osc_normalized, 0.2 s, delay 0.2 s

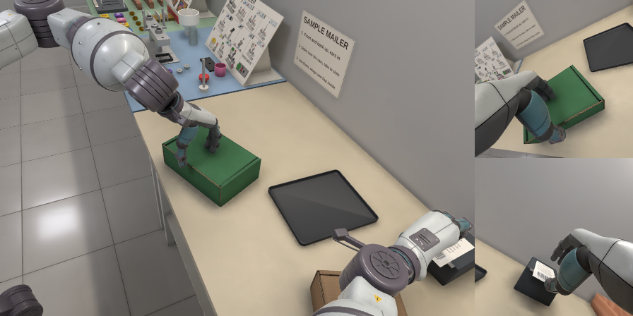R 873 -611 118, 65 -18 -74, 71 -20 68, 46, tips 22 25 154, 30 91 155, 5 91 154. L 681 -65 100, -9 -1 -100, -99 -7 9, 80, tips 21 -9 153, 30 -108 155, 6 -111 154. Base. Camera 285 -591 690, 53 51 -68, 73 -68 6

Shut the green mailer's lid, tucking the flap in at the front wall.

[0.003, -0.004, -0.015, 0.000, 0.000, 0.000, 0.23, 0.000, 0.000, 0.000, 0.000, 0.000, 0.000, 0.000, 0.000, 0.000, 0.000, 0.000, 0.000, 0.000, 0.000, 0.000, -0.36, 0.000, 0.000, 0.000, 0.000, 0.000, 0.000, 0.000, 0.000, 0.000, 0.000, 0.000, 0.000]
